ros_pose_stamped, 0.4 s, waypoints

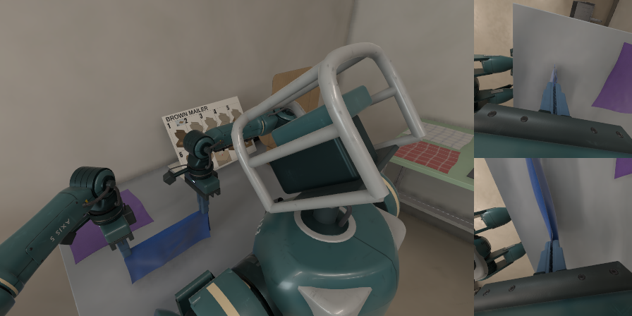R 363 42 141, 0 4 -100, 100 -3 0, 2. L 371 266 140, 0 -4 -100, 100 -2 0, 2. Base. Camera -99 308 624, 65 -56 -52, -66 -75 -2
right_pose: {position: {x: 0.3634, y: 0.0417, z: 0.1406}, orientation: {x: -0.716, y: -0.698, z: -0.014, w: 0.012}}
right_gripper: {position: 0.0025}
left_pose: {position: {x: 0.3706, y: 0.2664, z: 0.1400}, orientation: {x: 0.715, y: 0.698, z: -0.014, w: 0.011}}
left_gripper: {position: 0.0024}
base: {forward: 0.0000, left: 0.0000, turn_left: 0.000}

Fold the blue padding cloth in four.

right_pose: {position: {x: 0.3461, y: -0.0231, z: 0.1406}, orientation: {x: -0.729, y: -0.685, z: -0.009, w: 0.012}}
right_gripper: {position: 0.0031}
left_pose: {position: {x: 0.3533, y: 0.2016, z: 0.1400}, orientation: {x: 0.726, y: 0.688, z: -0.013, w: 0.010}}
left_gripper: {position: 0.0029}
